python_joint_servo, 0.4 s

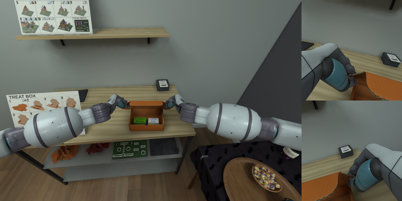R joints 70 52 -84 115 7 -57 130, 720 -116 166, 43 53 -73, 85 -51 14, 0, tips 20 45 153, 29 62 154, 5 67 154. L joints 63 55 -75 114 9 -51 123, 723 157 165, 42 -54 -72, -86 -49 -14, 0, tips 20 -46 153, 30 -62 154, 6 -68 155. Torso joints 556. Base. Camera 130 -1 705, 76 -1 -65, -1 -100 0
right.servo_j([1.227, 0.905, -1.464, 2.008, 0.121, -0.988, 2.270])
right.gripper.move(0.000)
right.move_thumb(0.020, 0.045, 0.153)
right.move_index(0.029, 0.062, 0.154)
right.move_middle(0.005, 0.067, 0.154)
left.servo_j([1.103, 0.967, -1.308, 1.996, 0.156, -0.897, 2.152])
left.gripper.move(0.000)
left.move_thumb(0.020, -0.046, 0.153)
left.move_index(0.030, -0.062, 0.154)
left.move_middle(0.006, -0.068, 0.155)
torso.move(0.556)
base.move(0.000, 0.000, 0.000)

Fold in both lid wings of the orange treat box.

right.servo_j([1.166, 0.833, -1.397, 2.021, 0.132, -1.213, 2.460])
right.move_thumb(0.024, 0.062, 0.147)
right.move_index(0.029, 0.052, 0.150)
right.move_middle(0.006, 0.060, 0.151)
left.servo_j([1.048, 0.896, -1.252, 2.023, 0.139, -1.135, 2.361])
left.move_thumb(0.024, -0.062, 0.147)
left.move_index(0.029, -0.054, 0.150)
left.move_middle(0.006, -0.060, 0.152)
